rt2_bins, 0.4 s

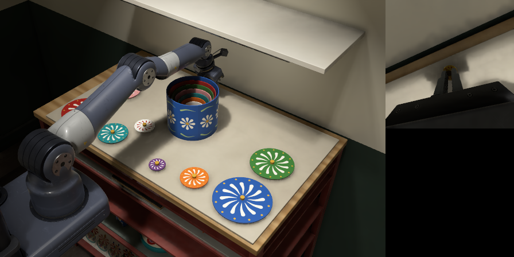R 836 23 38, 39 -5 -92, -12 -99 0, 12. Base. Camera -368 -825 1038, 60 48 -64, 62 -78 0

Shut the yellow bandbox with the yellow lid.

0 94 157 151 128 128 118 240 128 128 128
